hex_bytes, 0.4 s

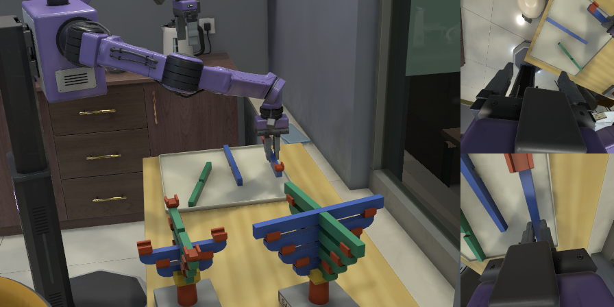R 98 688 1615, 0 100 0, 99 0 11, 15. L -152 371 1834, 0 100 0, 41 0 -91, 94. Base. Camera 772, -2 39 92, 100 4 0

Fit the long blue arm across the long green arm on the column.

4876805688037FEA1EFFF800800800800800800000800800800
